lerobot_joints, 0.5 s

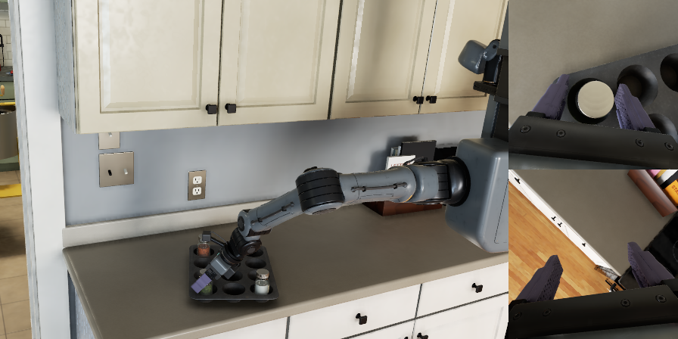R joints 67 119 -18 140 -72 49 -105, 274 -359 434, 42 33 -85, 86 -45 25, 94. L joints 67 106 -104 98 -24 -23 -53, 312 760 56, 38 49 -79, 79 -62 0, 67. Torso joints 585. Base. Camera -1092 1113 887, 90 -31 -31, -31 -95 6
{"right_j1.pos": 67.1, "right_j2.pos": 119.4, "right_j3.pos": -17.8, "right_j4.pos": 140.0, "right_j5.pos": -72.5, "right_j6.pos": 48.8, "right_j7.pos": -105.3, "right_grip.pos": 100, "left_j1.pos": 67.4, "left_j2.pos": 106.3, "left_j3.pos": -104.2, "left_j4.pos": 97.5, "left_j5.pos": -24.3, "left_j6.pos": -23.3, "left_j7.pos": -52.7, "left_grip.pos": 71, "t1.pos": 584.8, "forward.pos": 0.0, "left.pos": 0.0, "turn_left.pos": 0.0}

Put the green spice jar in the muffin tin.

{"right_j1.pos": 67.0, "right_j2.pos": 119.4, "right_j3.pos": -17.7, "right_j4.pos": 140.0, "right_j5.pos": -72.5, "right_j6.pos": 48.8, "right_j7.pos": -105.2, "right_grip.pos": 100, "left_j1.pos": 67.4, "left_j2.pos": 118.8, "left_j3.pos": -94.4, "left_j4.pos": 114.2, "left_j5.pos": -35.5, "left_j6.pos": -26.6, "left_j7.pos": -49.7, "left_grip.pos": 99, "t1.pos": 584.8, "forward.pos": 0.0, "left.pos": 0.0, "turn_left.pos": 0.0}
